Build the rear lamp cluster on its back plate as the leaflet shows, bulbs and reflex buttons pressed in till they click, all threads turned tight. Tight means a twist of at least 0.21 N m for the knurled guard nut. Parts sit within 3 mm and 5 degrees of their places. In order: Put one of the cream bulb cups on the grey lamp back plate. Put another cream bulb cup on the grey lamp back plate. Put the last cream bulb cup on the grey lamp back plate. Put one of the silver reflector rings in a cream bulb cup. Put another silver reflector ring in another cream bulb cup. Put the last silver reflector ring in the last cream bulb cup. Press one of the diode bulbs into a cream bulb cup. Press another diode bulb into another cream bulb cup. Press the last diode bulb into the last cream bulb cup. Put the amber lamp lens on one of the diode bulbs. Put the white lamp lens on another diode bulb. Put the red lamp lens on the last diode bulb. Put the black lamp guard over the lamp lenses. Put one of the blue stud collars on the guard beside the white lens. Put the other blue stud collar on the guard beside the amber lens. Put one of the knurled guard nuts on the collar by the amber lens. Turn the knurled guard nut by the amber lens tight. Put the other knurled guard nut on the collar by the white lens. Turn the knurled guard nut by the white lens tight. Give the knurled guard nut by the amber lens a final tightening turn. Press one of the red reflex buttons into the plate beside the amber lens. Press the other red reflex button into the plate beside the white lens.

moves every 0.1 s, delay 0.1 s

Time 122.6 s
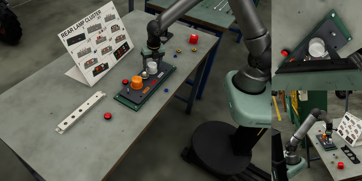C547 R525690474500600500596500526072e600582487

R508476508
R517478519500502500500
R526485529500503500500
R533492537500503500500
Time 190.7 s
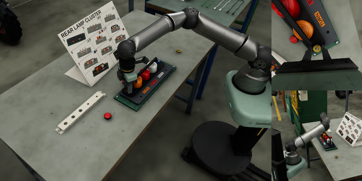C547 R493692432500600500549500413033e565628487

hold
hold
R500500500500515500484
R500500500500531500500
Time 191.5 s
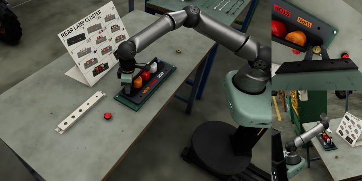C547 R494692431500600500471500404027e566623485

R500500501500554500500e501491495
R500500501501554500500
R500500501501553500500
R500500501500553500500e502490494
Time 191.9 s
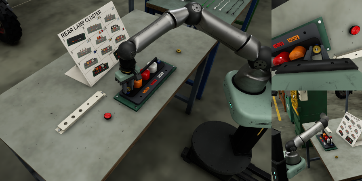C547 R493692431499600500411500455027e567618483

R500500501500554499500
R500500501500554499500
R500500501500553500500e502489492
R500500501500553500500
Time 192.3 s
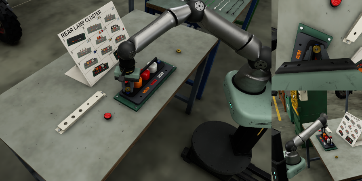C547 R493692431500600499406500534027e568614479

R500500501501553500500e502490491
R500500501501554500500
R500500501500554500500
R500500500500553500500e503490490
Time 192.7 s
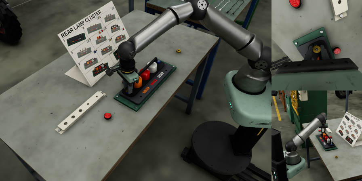C547 R493692431500600500461500592027e569609475

R500500500500553500500
R500500501500554500500
R500500501500554500500e503491488
R500500500500553500500
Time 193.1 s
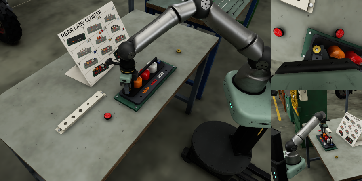C547 R493692431500600500540500591027e570605470

R500500500500553500500
R500500500500553500500e502492488
R500500501500553500500
R500500501500554500500
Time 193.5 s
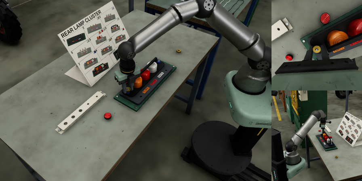C547 R493692431500600500594500534027e571601464

R500500500500554500500
R500500500500553500500e502495487
R500500500500553500500
R500500501500552500500
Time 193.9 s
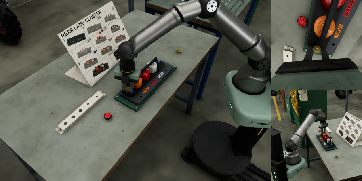C547 R493692431500600500589500454027e573598458

R500500500500546500500
R500500500500536499500
R500500500500520499500
hold
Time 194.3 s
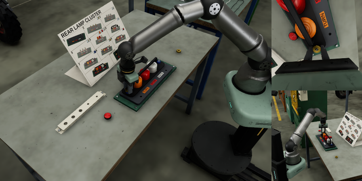C547 R493692431500600500553500415027e573597453

R500500501500501500500
hold
R500500500500498500510
R500500500500486500507
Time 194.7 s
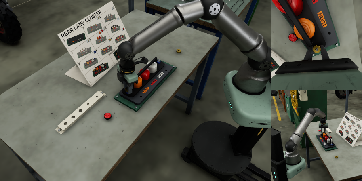C547 R493692432500600500554500416036e573597453

R500500500500471500500
R500500500500459500500
R500500500500452500500
R500500500500450500500e498505516
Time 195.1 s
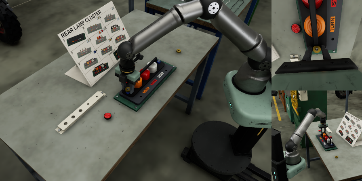C547 R493692432500600500591500458034e573598457

R500500500500450500500
R500500500500456500500
R500500499500465500500
R501500500500480500500
